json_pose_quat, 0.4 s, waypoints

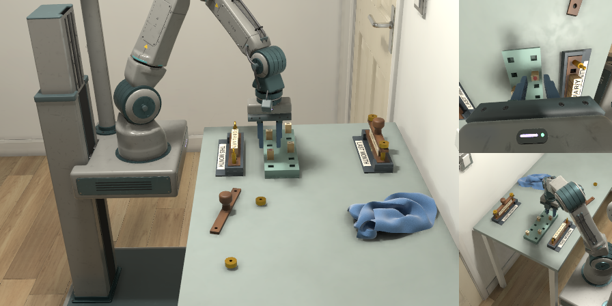R 433 -163 856, 0 1 -100, -100 0 -1, 34. Camera 405 -1619 1594, -5 88 -47, 100 3 -4
{"arm": {"position": [0.433, -0.163, 0.856], "rotation": [0.004, -0.709, 0.706, 0.000], "gripper": 0.034}}

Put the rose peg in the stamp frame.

{"arm": {"position": [0.434, -0.164, 0.829]}}
